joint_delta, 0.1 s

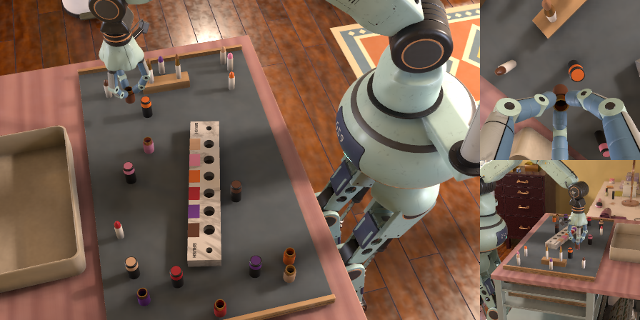R joints 19 45 74 2 56 -126, 577 -196 108, 0 0 -100, -29 96 0, 14, tips 0 -14 146, 14 8 146, -13 7 146. Torso joints 317. Base. Camera 596 783 1073, -18 -58 -79, -96 27 2

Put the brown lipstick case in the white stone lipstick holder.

R460448569498484541486t500507497i489494494m509495495 B500500500
